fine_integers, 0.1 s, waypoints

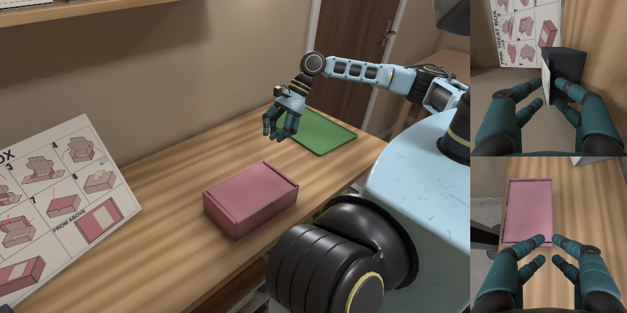R 504 -132 165, 0 57 -82, 100 0 0, 9, tips 19 -13 131, 19 13 131, -19 13 131, -19 -13 131. L 340 629 77, 98 12 -17, -17 -3 -99, 18, tips 19 17 132, 19 -17 131, -19 -17 131, -19 17 131. Base. Camera -8 420 659, 62 -49 -61, -62 -78 1
50447,-13222,16508,-18696,-18798,-5903,930,1866,-1297,13123,1857,1252,13113,-1857,1275,13082,-1857,-1302,13071,34036,62942,7710,-14006,12301,-10406,1791,1873,1681,13160,1857,-1730,13114,-1857,-1654,13145,-1857,1736,13144,0,0,0

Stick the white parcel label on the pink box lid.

50486,-13236,16550,-18774,-18720,-5813,960,1866,-1241,13006,1857,1310,13072,-1857,1312,13095,-1857,-1339,13083,34824,63180,7685,-14061,12310,-10352,938,1872,1219,13153,1857,-1322,13111,-1857,-1165,13140,-1857,1249,13140,16,9,-4
